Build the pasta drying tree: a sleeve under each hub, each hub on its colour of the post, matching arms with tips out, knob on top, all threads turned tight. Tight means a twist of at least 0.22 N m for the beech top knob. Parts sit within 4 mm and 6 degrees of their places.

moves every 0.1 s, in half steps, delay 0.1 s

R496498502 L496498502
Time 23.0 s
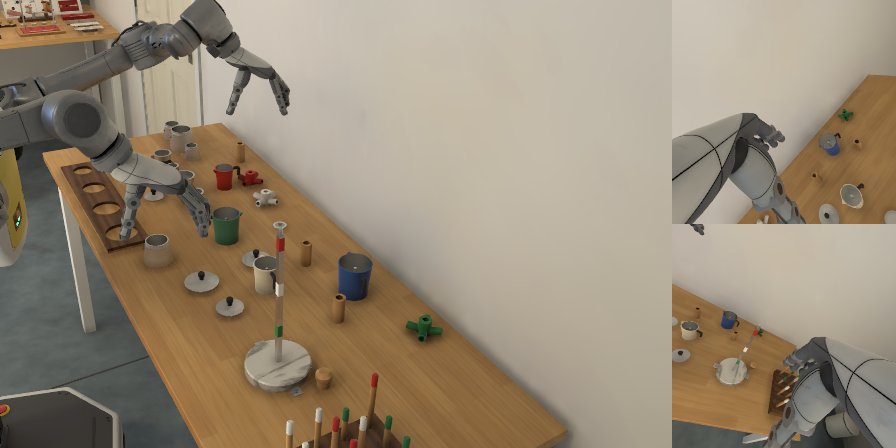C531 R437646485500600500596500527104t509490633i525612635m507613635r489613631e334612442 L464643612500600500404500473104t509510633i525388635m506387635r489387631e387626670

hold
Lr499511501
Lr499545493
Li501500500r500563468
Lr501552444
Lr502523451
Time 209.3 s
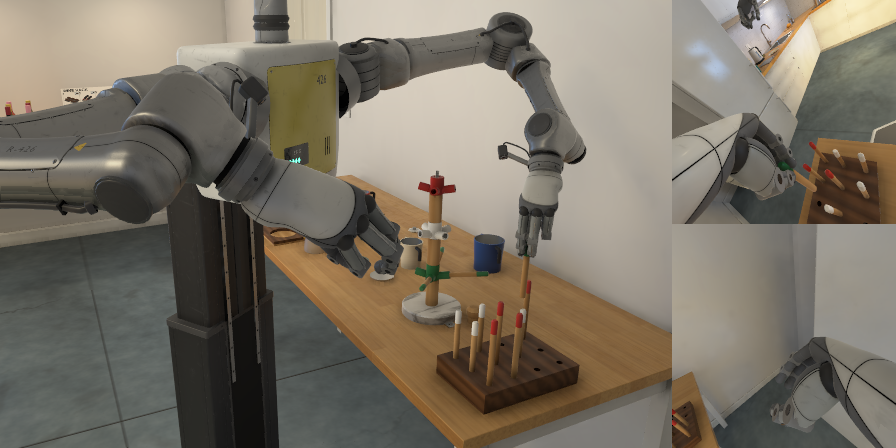C519 R511563405538577552580501440030t515528634i525573636m507574635r489543572e389540415 L594608527500600501534499594002t517461633i527444635m507442635r489455562e602517625

L454434533t500488496r500498499
L468452524t500488496
L479468516t500488496
L489484509t500488496
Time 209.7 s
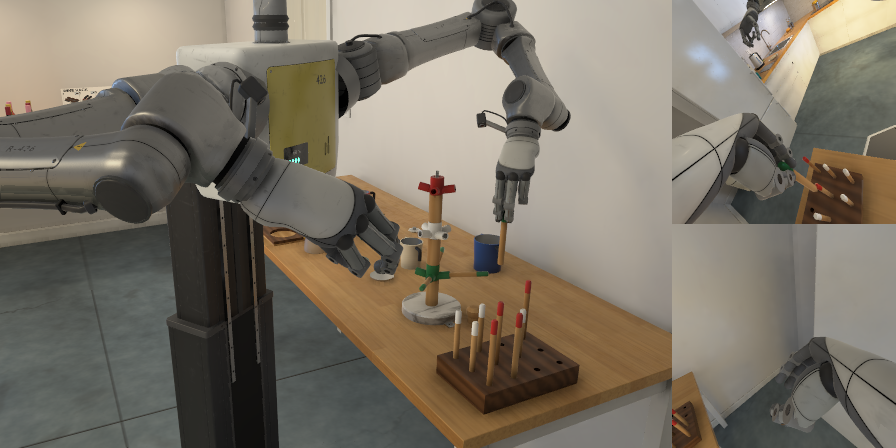C519 R511563405538577552580501440030t515528634i525573636m507574635r489543572e389540415 L585594533500600501534499594002t517461633i527444635m507442635r489453560e596508633

Lt500488496
Lt500488496
Lt500488496
Lt500488496
Lt500488496 B494500506
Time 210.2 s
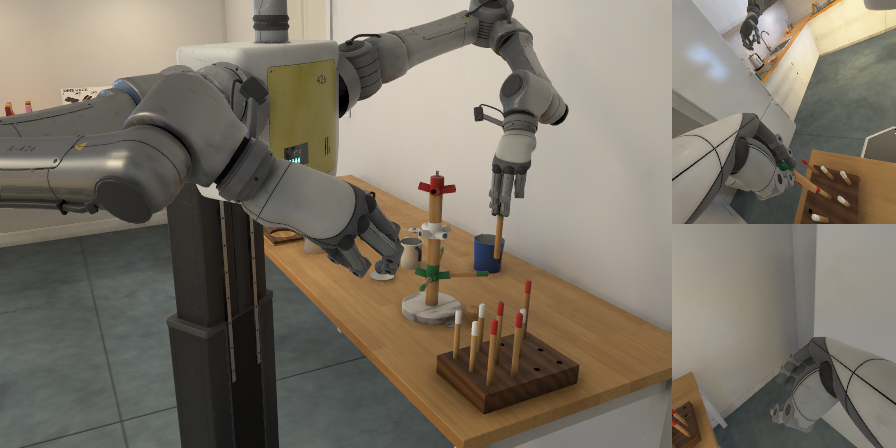C519 R511563405538577552580501440030t515528634i525573636m507574635r489543572e389540415 L584592534499600501534499594002t517461633i527444635m507442635r489453560e595507634

Lt500488497 B483500516
Lt500488497 B470500528
Lt500487496 B459499538
Lt500487496 B449498548
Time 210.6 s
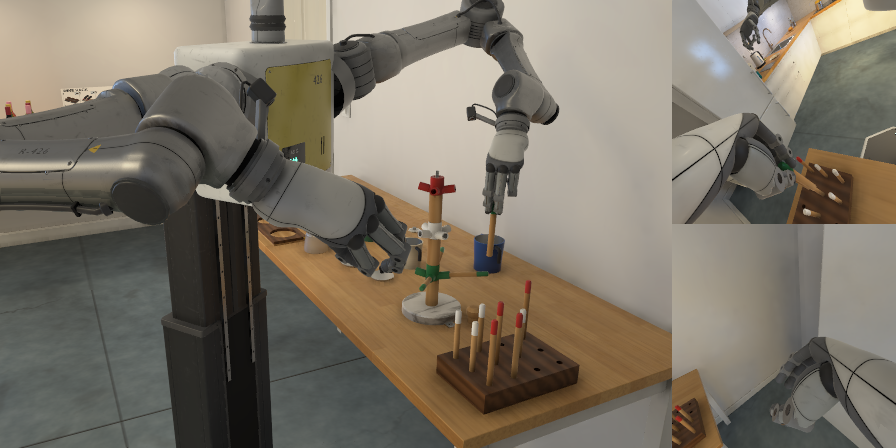C519 R513564409535577554583501444030t515528634i525573636m507574635r489543572e389540416 L581593541499600501531499595002t517461634i527444635m507442635r489453560e586507643

Lt500488496 B442498555
Lt500488496 B436497561
Lt500488496 B432497564
Lt500488496 B431496566
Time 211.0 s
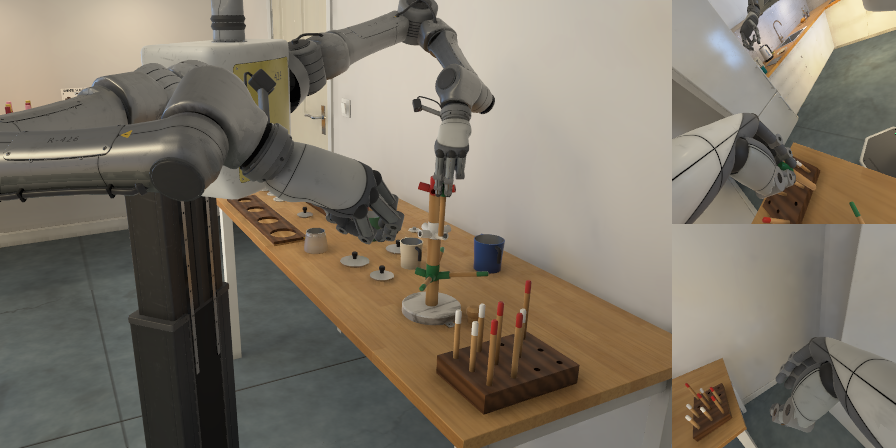C519 R512563430527577558590501457030t515528634i525573636m507574635r489543572e390540417 L559592571499600501516499599002t517460634i527444635m507442635r489453560e551507671

Lt500488496 B433497565
Lt500488496 B436497561
Lt500488496 B442498555
Lt500488496 B450498547
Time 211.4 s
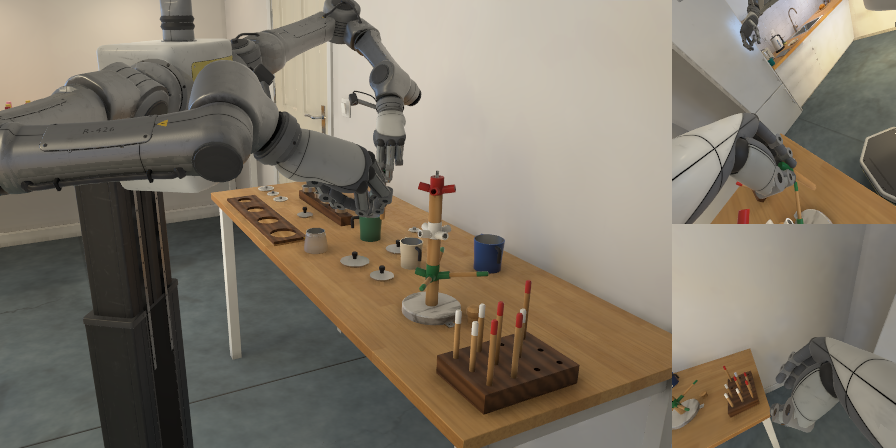C519 R509563454516577562597501474030t515528634i525573636m507574635r489543572e391540418 L529592600499600500497500600002t517460634i527444635m507442635r489453560e503507697

Lt500488496 B460499539
Lt500488496 B471499528
Lt500487496 B484500516
Lt500487496
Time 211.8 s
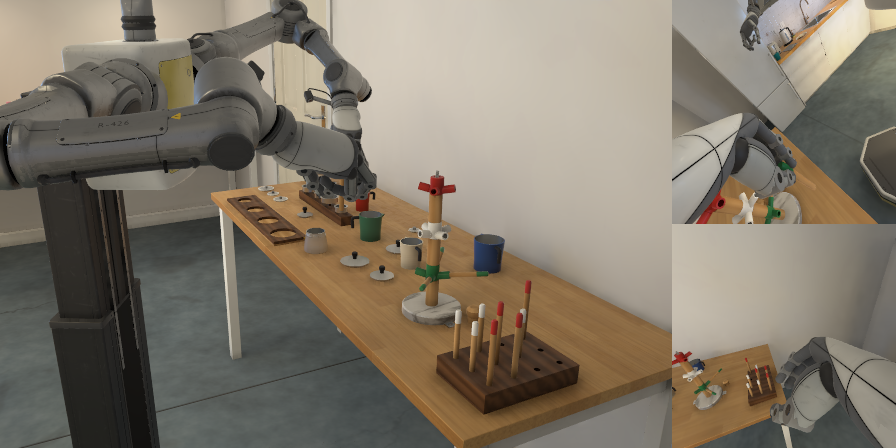C519 R504563468509577564599500486030t515528634i525573636m507574635r489543572e393539418 L507592616499600500486500599002t517460634i527444635m507442635r489453560e471508709

Lt500488496
Lt500488496
Lt500488496
Lt500488496
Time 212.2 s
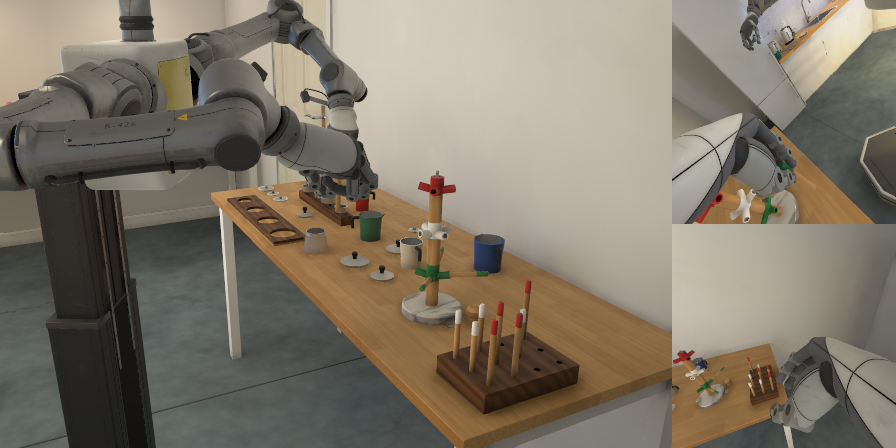C519 R505564468508577564599501486030t515528634i525573636m507574635r489543572e393540419 L507593616499600500485499599002t517460634i527443635m507442635r489453560e468508710

Lt500488496
Lt500488496
Lt500488496
Lt500488496
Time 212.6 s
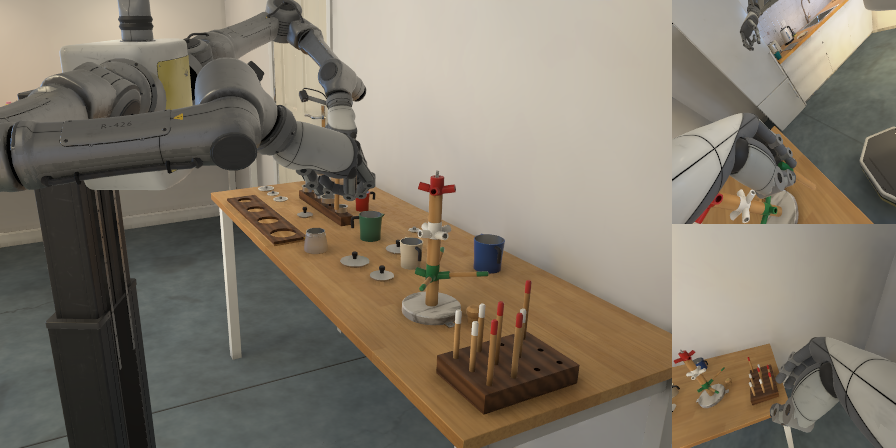C519 R504563468508577564599500486030t515528634i525573636m507574635r489543572e392540419 L506592617499600500485499599002t517460634i527443635m507442635r489453560e468507710

Lt500488496
Lt500488496
L493500504497506495500t500488496
L496504508494512487500t500488496
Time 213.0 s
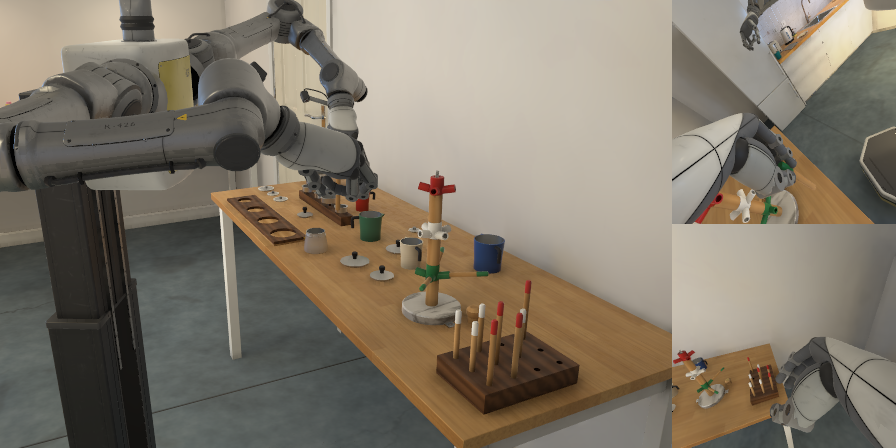C519 R505563468508577564599501486030t515528634i525573636m507574635r489543572e392540419 L506592616499600501485499599002t517460634i527443635m507442635r489453560e468507710

L499518513491518479500t500487496
L501532516492520474500t500487496
L504548517495520470500t500488496
L507558514497518466500t500488496
